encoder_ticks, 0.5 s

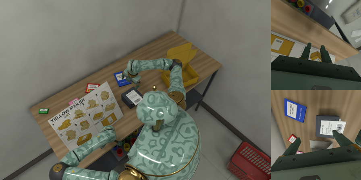R joints 77 71 -54 126 124 -126 10, 440 -339 990, 21 -7 -97, -97 9 -22, 110. L joints 98 26 -104 133 92 -104 141, 386 74 878, 33 -1 -95, 3 100 -1, 32. Torso joints 271. Base. Camera -13 384 2057, 29 -52 -80, -86 -51 1
2920,2854,1435,3484,3455,617,2165,110,3160,2348,862,3558,3091,870,3651,32,271,0,0,2048

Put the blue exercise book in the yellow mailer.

2810,2697,1505,3173,3235,640,1568,110,3159,2349,862,3557,3091,870,3650,32,271,0,0,2048
